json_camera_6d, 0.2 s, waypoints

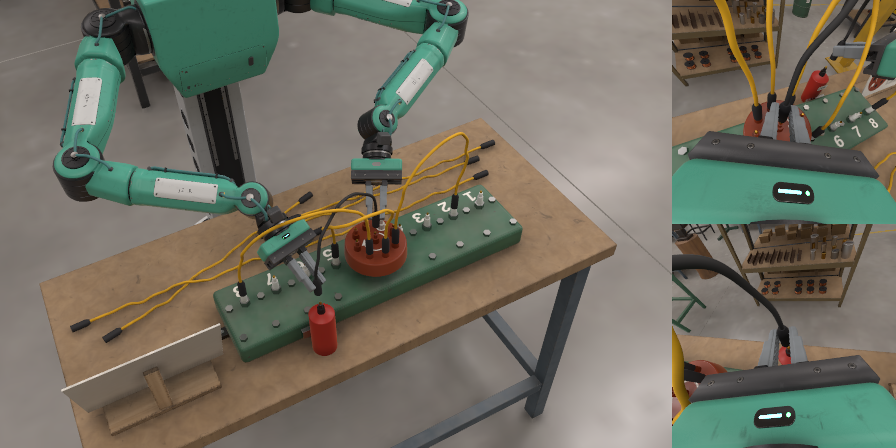R -43 117 1421, 60 79 -12, -75 51 -43, 16. L 87 -22 1540, -3 98 -22, -100 -1 8, 16. Base. Camera 1320, -5 -69 -72
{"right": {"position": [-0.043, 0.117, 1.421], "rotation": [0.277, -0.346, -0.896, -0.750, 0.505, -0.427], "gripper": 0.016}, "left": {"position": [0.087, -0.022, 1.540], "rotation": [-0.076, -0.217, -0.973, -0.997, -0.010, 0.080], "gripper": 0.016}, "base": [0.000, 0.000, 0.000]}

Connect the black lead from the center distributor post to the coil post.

{"right": {"position": [-0.044, 0.118, 1.421], "rotation": [0.283, -0.347, -0.894, -0.750, 0.500, -0.432], "gripper": 0.000}, "left": {"position": [0.086, -0.021, 1.540], "rotation": [-0.075, -0.218, -0.973, -0.997, -0.014, 0.080], "gripper": 0.000}, "base": [0.000, 0.000, 0.000]}
